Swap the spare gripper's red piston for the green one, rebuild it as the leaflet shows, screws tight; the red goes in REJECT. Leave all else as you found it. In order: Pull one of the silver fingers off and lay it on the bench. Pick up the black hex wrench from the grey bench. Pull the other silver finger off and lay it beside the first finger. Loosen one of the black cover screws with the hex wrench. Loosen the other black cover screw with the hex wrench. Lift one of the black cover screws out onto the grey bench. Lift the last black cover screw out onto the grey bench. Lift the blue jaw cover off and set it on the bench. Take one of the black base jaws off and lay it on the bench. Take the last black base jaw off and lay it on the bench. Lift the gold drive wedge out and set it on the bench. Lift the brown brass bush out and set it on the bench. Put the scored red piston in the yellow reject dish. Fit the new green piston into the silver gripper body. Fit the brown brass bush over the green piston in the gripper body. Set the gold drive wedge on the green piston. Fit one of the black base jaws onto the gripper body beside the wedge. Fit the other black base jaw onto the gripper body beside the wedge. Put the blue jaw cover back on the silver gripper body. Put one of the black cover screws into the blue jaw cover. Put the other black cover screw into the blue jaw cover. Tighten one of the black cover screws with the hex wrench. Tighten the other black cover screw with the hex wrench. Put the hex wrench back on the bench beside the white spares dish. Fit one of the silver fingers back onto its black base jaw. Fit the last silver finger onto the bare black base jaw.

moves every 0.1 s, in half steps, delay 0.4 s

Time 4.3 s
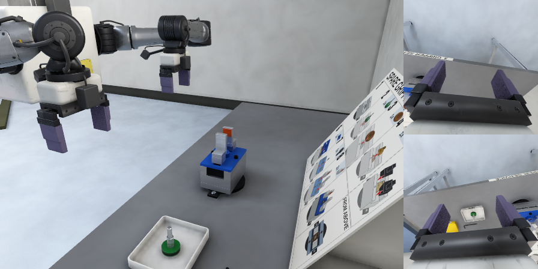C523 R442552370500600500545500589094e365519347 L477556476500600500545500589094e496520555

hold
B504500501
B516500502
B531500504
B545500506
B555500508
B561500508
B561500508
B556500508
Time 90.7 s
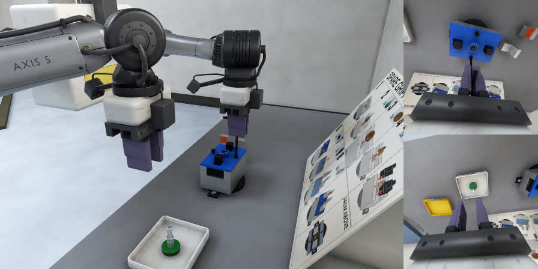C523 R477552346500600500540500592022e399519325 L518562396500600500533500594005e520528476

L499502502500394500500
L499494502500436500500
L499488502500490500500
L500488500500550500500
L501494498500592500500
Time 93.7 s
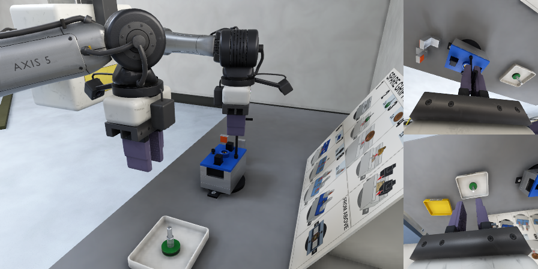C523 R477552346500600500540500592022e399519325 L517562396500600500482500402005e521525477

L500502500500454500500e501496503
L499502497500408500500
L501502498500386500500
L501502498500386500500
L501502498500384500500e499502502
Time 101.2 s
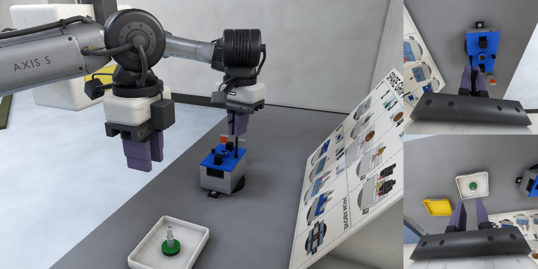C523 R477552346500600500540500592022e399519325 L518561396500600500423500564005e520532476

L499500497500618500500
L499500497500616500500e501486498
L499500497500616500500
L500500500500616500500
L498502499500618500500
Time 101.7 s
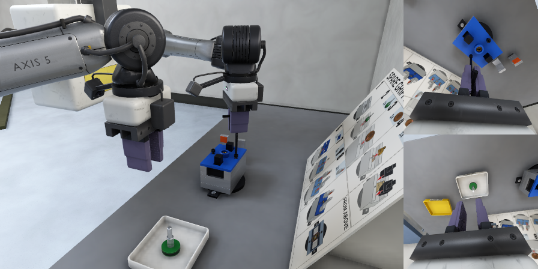C523 R477552346500600500540500592022e399519325 L518560396500600500497500600005e520529476

L498500499500618500500e502486501
L497500498500618500500
L498498499500616500500
L497500501500616500500
L497500501500616500500
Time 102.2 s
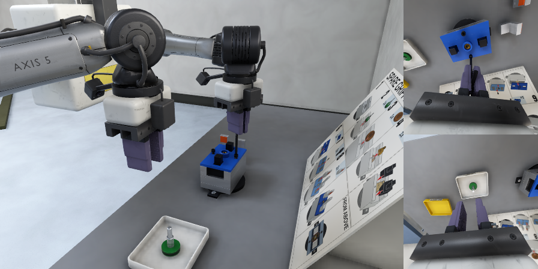C523 R477552346500600500540500592022e399519325 L518560395500600500585500552005e520527476

L499500502500618500500
L499500502500618500500e502492501
L499500502501616498500
L499500502501616498500
L499500502500616500500
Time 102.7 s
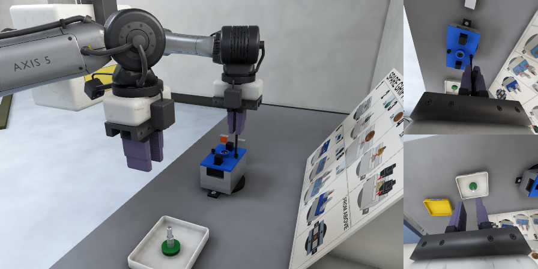C523 R477552346500600500540500592022e399520325 L517560395500600500582500443005e521526476

L499502502500610500500e502494504
L499508502500574500500
L502512501500530500500
L500510500500494500500
L500506500500478500500
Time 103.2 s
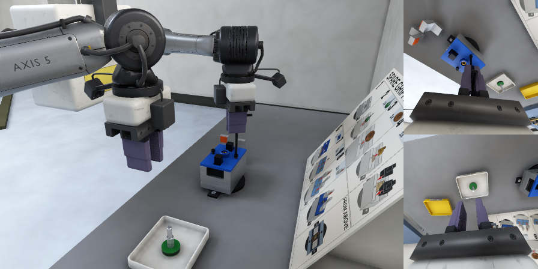C523 R477552346500600500540500592022e399519325 L517560396500600500494500400005e521524477

L500502500500480500500
hold
hold
L500502500500454500500
L499502497500408500500
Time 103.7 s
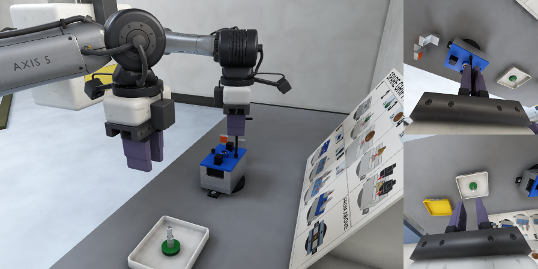C523 R477552346500600500540500592022e399519325 L517562396500600500490500401005e521525477

L501502498500386500500e498502499
L501502498500384500500
L501502498500384500500
L501502498500384500500
L503502499500384500500e499502497
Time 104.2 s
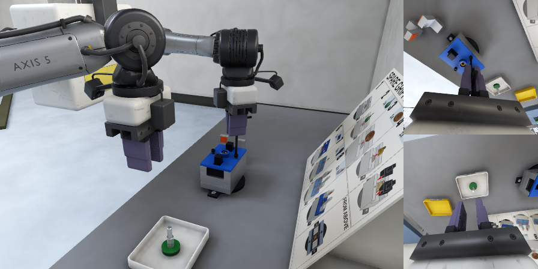C523 R477552346500600500540500592022e399519325 L517562395500600500542500409005e521526477

L503502499500384500500
L502502501500384500500
L502502501500384500500
L502502501500384500500
L502502501500384500500e500502500
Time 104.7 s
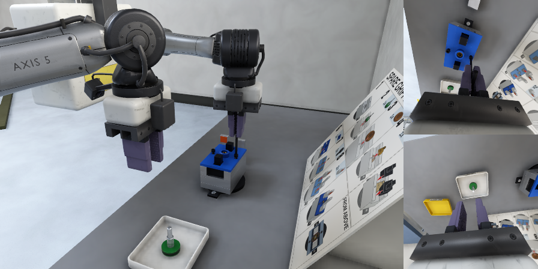C523 R477552346500600500540500592022e399519325 L517562395500600500598500480005e520526476

L501502503500384500500
L501502503500384500500
L501502503500386500500
L499502502500386500500
L499502502500384500500
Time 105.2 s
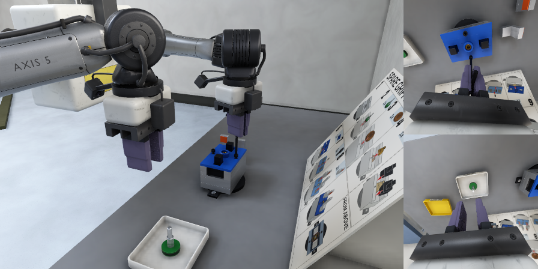C523 R477552346500600500540500592022e399519325 L518562395500600500559500581005e520528476

L499502502500384500500e500506500
L499502502500384500500
L499502502500394500500
L499494502500438500500
L499488502500490500500
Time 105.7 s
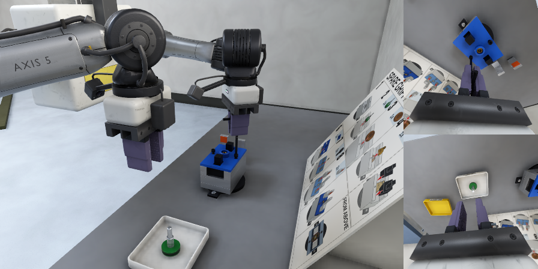C523 R477552346500600500540500592022e399520325 L518562396500600500461500592005e520531476

L500488500500550500500
L501494498500592500500
L499498497500612500500
L499500497500616500500e502484501
L501500498500618500500
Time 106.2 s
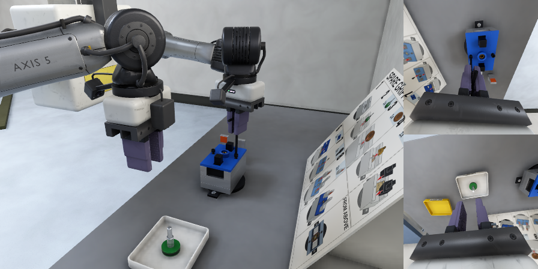C523 R477552346500600500540500592022e399520325 L518560396500600500433500574005e520532476

L501500498500618500500
L499500497500616500500
L499500497500616500500
L499500497500616500500e501486498
L498500499500618500500
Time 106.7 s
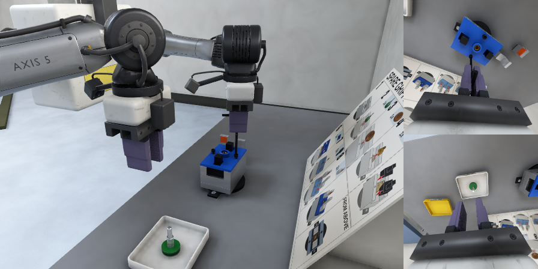C523 R477552346500600500540500592022e399519325 L518560396500600500529500596005e520529476

L498500499500618500500
L497498501500616500500
L496500500500618500500
L497500501500616500500e502488501
L497500501500616500500
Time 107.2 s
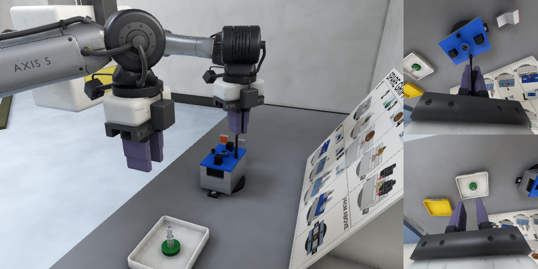C523 R477552346500600500540500592022e399520325 L518560395500600500597500523005e520527476

L499500502500616500500
L499502502500618500500
L499500502500618500500
L499500502500618500500e502492501
L501500503500610500500
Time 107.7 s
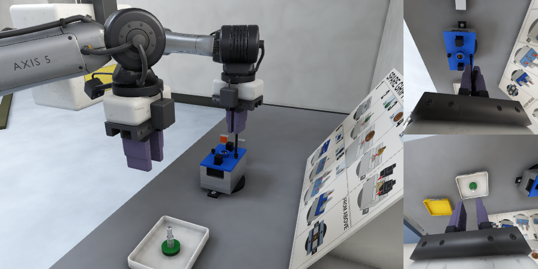C523 R477552346500600500540500592022e399519325 L517560395500600500576500436005e521525476

L501506503500574500500
L500512500
L500512500500494500500
L500506500500478500500
L500502500500480500500
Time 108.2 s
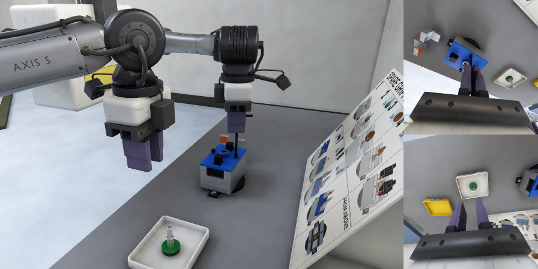C523 R477552346500600500540500592022e399520325 L517560396500600500487500401005e521524477

hold
hold
L500502500500454500500
L499502497500408500500e498502499
L499502497500386500500
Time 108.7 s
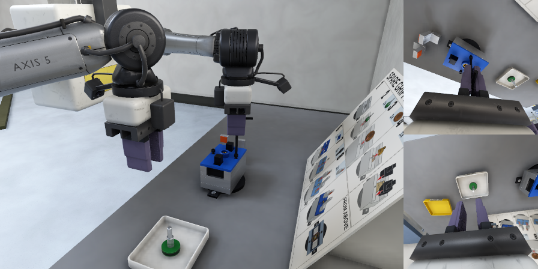C523 R477552346500600500540500592022e399519325 L517562396500600500492500400005e521525477

L501502498500384500500
L501502498500384500500
L501502498500384500500e498506499
L501502498500384500500
L503502499500384500500
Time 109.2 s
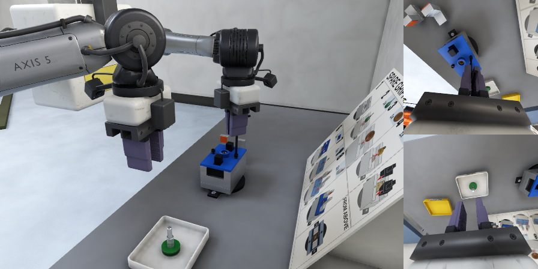C523 R477552346500600500540500592022e399519325 L517562395500600500551500414005e521526476

L502502501500384500500e500504500
L502502501500384500500
L502502501500384500500
L502502501500384500500
L501502503500384500500e501506503
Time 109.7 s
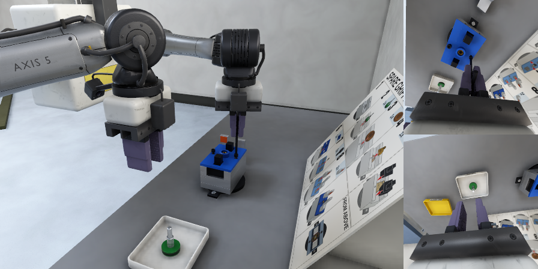C523 R477552346500600500540500592022e399520325 L518562395500600500600500500005e520527476

L501502503500384500500
L501502503500384500500
L501502503500384500500
L499502502500384500500
L499502502500384500500e501504503
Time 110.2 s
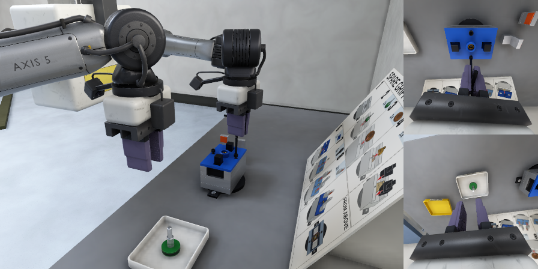C523 R477552346500600500540500592022e399519325 L518562395500600500542500591005e520529476

L498502503500386500500e507484509
L498502503500392500500
L499502502501430498500
L498502499500472500500
hold
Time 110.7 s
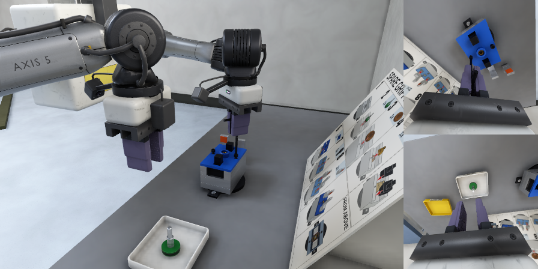C523 R477552346500600500540500592022e399519325 L518562396500600500443500582005e520530476

L500502500500500500500
hold
L500500500
L500494500500506500500
L501480503500512500500
L502458513500514500500
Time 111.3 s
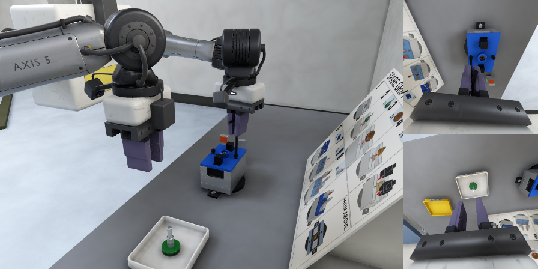C523 R477552346500600500540500592022e399519325 L518562396500600500420500561005e520530476

Re498500499 L505444526500518500500e518454525
L513456556500528500500e534450557
R502502504e500500500 L522478585500540500500e545454589
R515506518 L525498603500546500500e545478601
R528510535500500500497 L525502608502550501500e539494604
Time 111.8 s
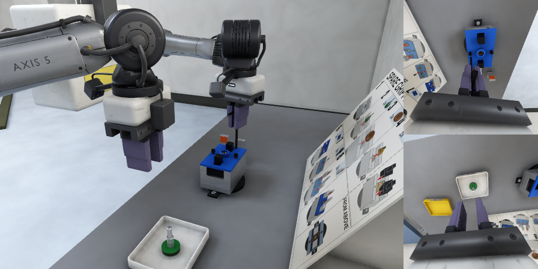C523 R476552346500600500540500592022e399519325 L518554399500600500427500568005e522525479

R547512553 L525502608502550501500
R558516567500502500500 L524500605502550501500
R565520575 L524502605502550501500
R565520575500502500500 L525500608502550501500
R565520575 L523500606500548500500
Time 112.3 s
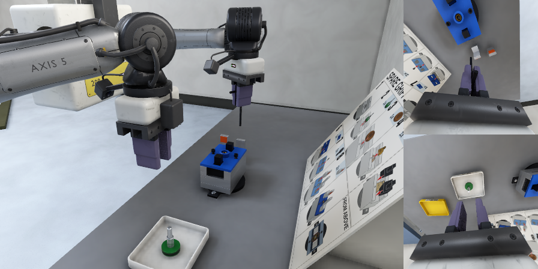C523 R482554352500600500540500592022e406520326 L524552423501600500459500591005e532520503

R565520575e585504529 L524500605500548500500
R566520576501502498500e585502534 L524502605502548501500
R566520574e583502540 L523502602502548501500
R566520574500502500500 L521500594502544501500
R564520573 L518498580500538500500
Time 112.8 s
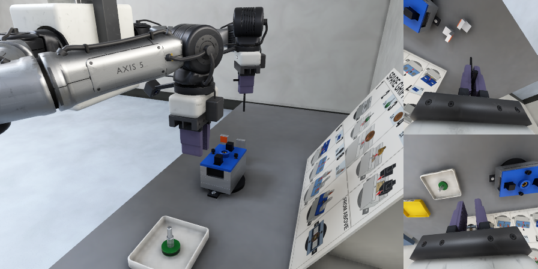C523 R497558370500600500542501591019e424522330 L529552448501600499498501600005e535522525

R556524566 L514500555500526500500
R546528555 L508500533500516500500
R529528533 L504500514500508500500
R512522514
R502512501
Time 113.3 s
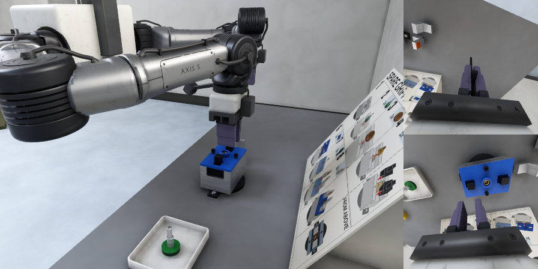C523 R515564391500600500543500590019e449524343 L535552473500600500537500593005e531524552

hold
L500500500
hold
hold
hold
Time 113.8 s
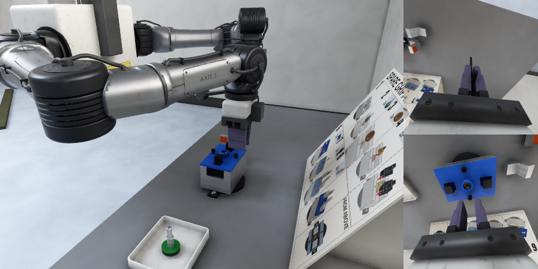C523 R519569395500600500543500590019e454526347 L536552475500600500541500591005e531524554

R500500500500502500500
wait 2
R501506498
R503514499500502500500
R503526499
R500532500500502500500
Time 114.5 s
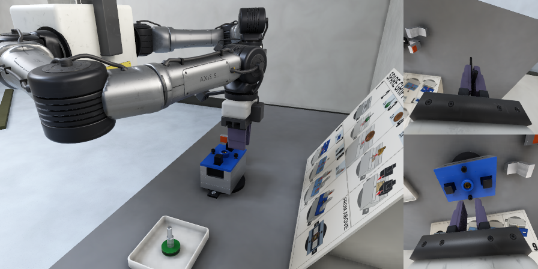C523 R519569395500600500544500590019e453526347 L536552475500600500540500591005e531524554

R500528500
R500520500
R500510500
hold
hold
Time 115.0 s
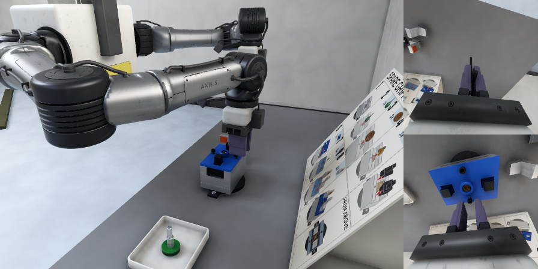C523 R520573395500600500545500590019e454529347 L536552475500600500540500591005e531524554

R500500500500500500481
hold
hold
hold
hold
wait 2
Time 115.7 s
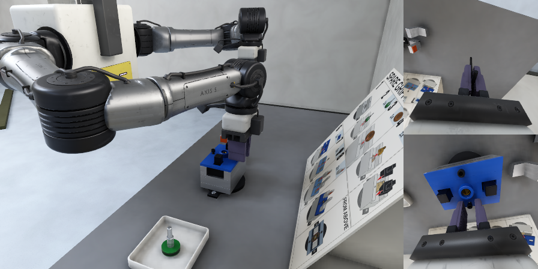C523 R520576395500600500545500589019e453530347 L536552475500600500540500591005e531524554

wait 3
R500478500
R496458502
R477452512e490470489
R452462523
R429478535
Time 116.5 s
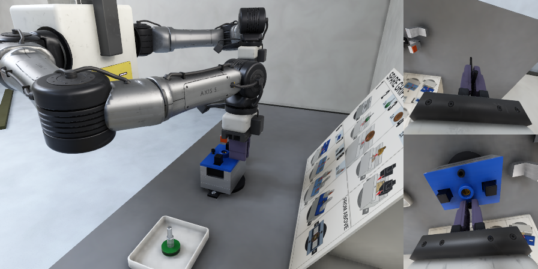C523 R519576395500600500545500589008e453530347 L536552475500600500540500591005e531524554

R415494543
R414504544
R417510542
R433526535
R450542526
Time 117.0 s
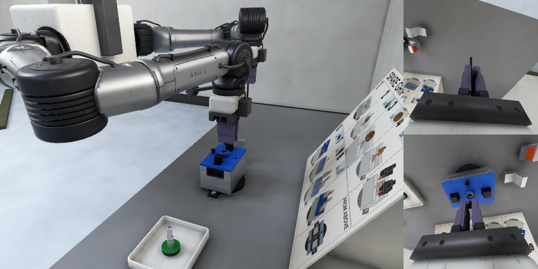C523 R509567400500600500545500589008e449526343 L536552475500600500540500591005e531524554

R469562517e494528499
R483576509
R494586503
R497584501
R498560499
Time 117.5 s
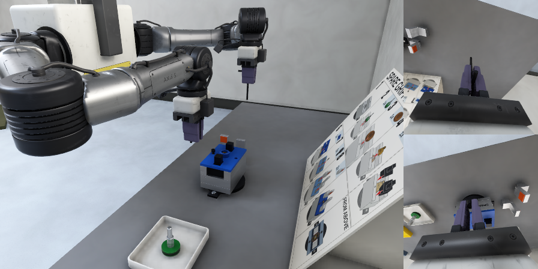C523 R491573409500600500545500589008e446531342 L536552475500600500540500591005e531524554

R500532500501498498510
hold
hold
hold
R500500500
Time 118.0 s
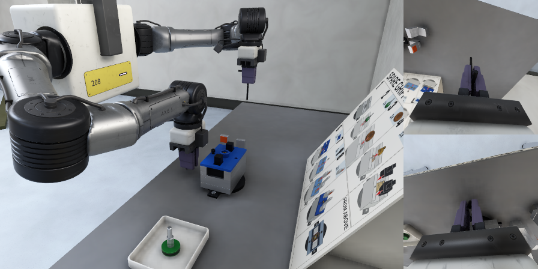C523 R490591410499600500545500589008e445539342 L536552475500600500540500591005e531524554

hold
hold
hold
R500478500
R500454500
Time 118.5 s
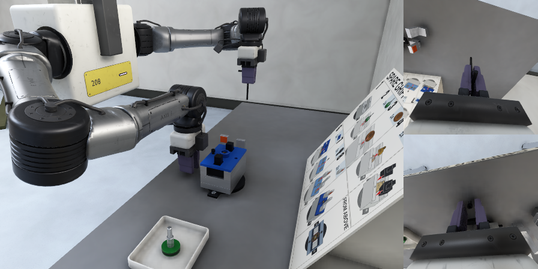C523 R490592410500600500544500590018e444540342 L536552475500600500540500591005e531524554

R503426499
R504412498
R513412494e508442498
R526426487e509448501
R546454476e512470507
R560484468
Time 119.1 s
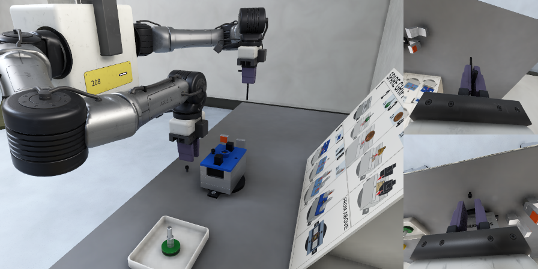C523 R490579410500600500544500590018e445533341 L536552475500600500540500591005e531524554

R553516473
R532536484
R513540494
R504530498
R500516500
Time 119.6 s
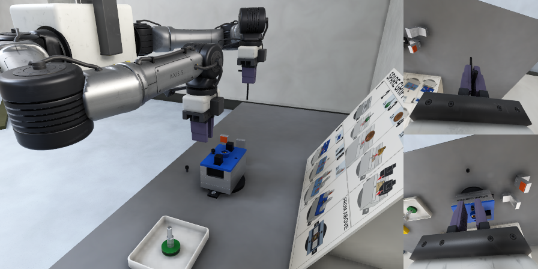C523 R501570404500600500544500590018e447527342 L536552475500600500540500591005e531524554

hold
R500500500
R500500500500502500481
hold
hold
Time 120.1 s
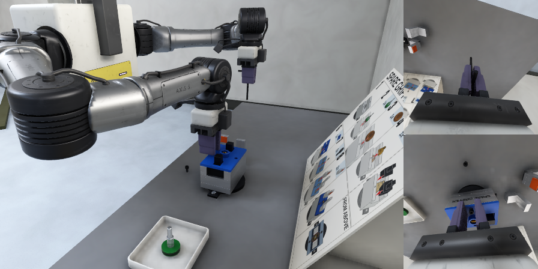C523 R503576403500600500544500590018e448530343 L536552475500600500540500591005e531524554

hold
hold
hold
hold
hold
R500478500
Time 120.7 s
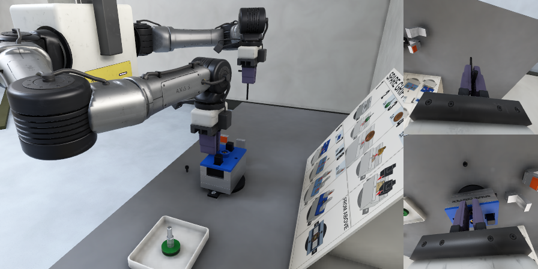C523 R503576403500600500545500589009e448530343 L536552475500600500540500591005e531524554

R496458500
R474452494
R447464487
R421480484
R412500483
R423524485
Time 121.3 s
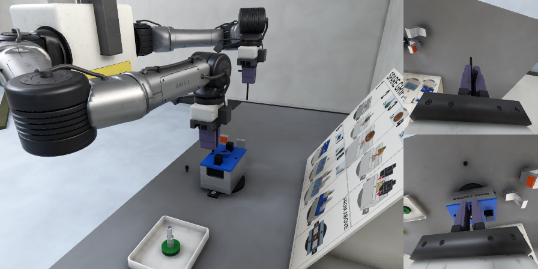C523 R503572403500600500545500589008e448528343 L536552475500600500540500591005e531524554

R442542489499498502500
R463562492e469524486
R480576495
R492586498
R497586501
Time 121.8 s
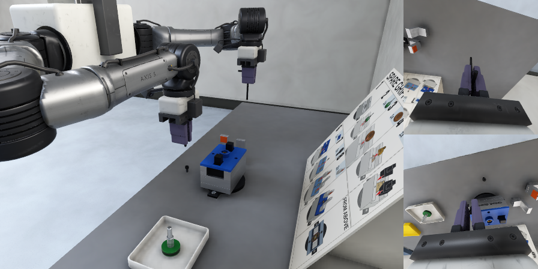C523 R485569399501600500545500589008e435527335 L536552475500600500540500591005e531524554

R499562502
R500532500501500498511
R501510498
hold
hold
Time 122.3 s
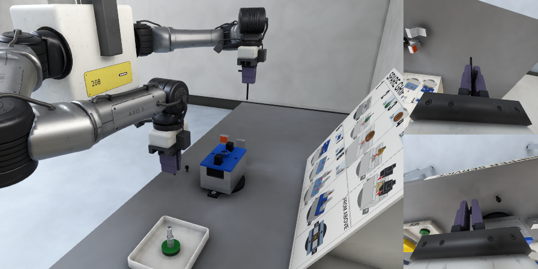C523 R479590398499600500544500590008e430538334 L536552475500600500540500591005e531524554

hold
hold
hold
hold
R500476500
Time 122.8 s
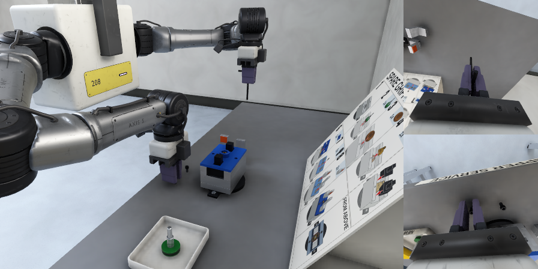C523 R479592398500600500544500590016e429539334 L536552475500600500540500591005e531524554

R502448501500500500513
R504418500
R509406501e511446497
R528412500
R548434501
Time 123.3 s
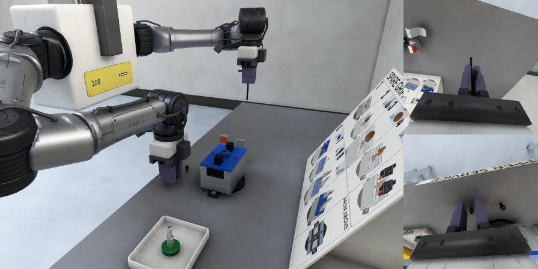C523 R479589398500600500544500590019e429537334 L536552475500600500540500591005e531524554

R575460502
R596482503
R607496503
R603506503
R578524502
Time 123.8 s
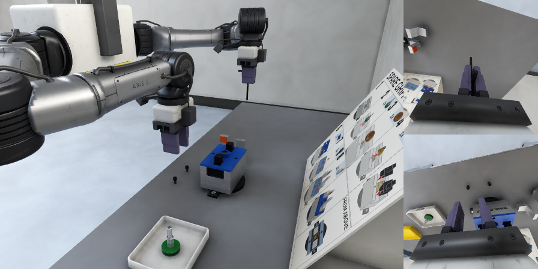C523 R486569398500600500544500590032e436527336 L536552475500600500540500591005e531524554

R546544501
R519546500
R504534500
R500518500e500500500
Re502496501
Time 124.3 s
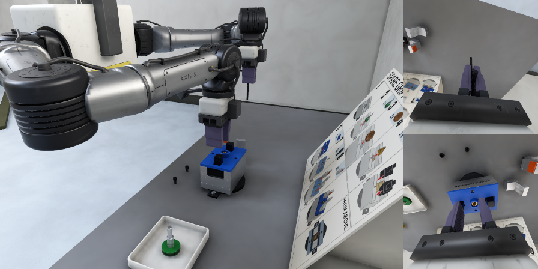C523 R510571399500600500544500590032e450529344 L536552475500600500540500591005e531524554

hold
R498500499500500500468
hold
R500500500
hold
